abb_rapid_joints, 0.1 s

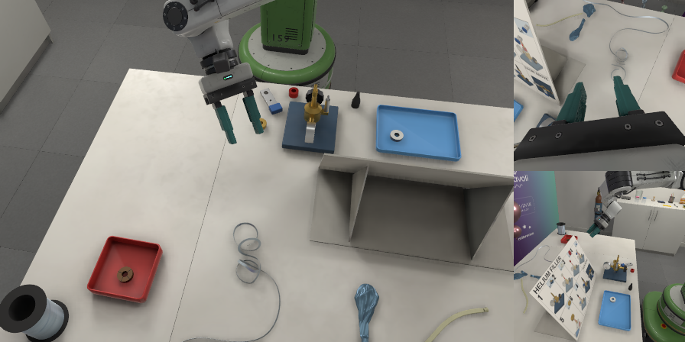R joints -43 89 121 121 -33 -92 52, 777 56 213, 57 45 -69, 61 -79 0, 45. Torso joints 543. Base. Camera 1257 207 829, -54 -15 -83, -22 98 -3
MoveAbsJ [-43.4,88.8,120.8,120.6,-32.7,-91.6,52.2], vmax, fine, tool0;
g_MoveTo 45.4;
Set_torso [542.7];
Set_base [0.0,0.0,0.0];

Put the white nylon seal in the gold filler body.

MoveAbsJ [-43.4,88.8,120.8,120.7,-32.6,-91.6,52.2], vmax, fine, tool0;
g_MoveTo 45.9;
Set_base [-23.0,11.7,0.0];
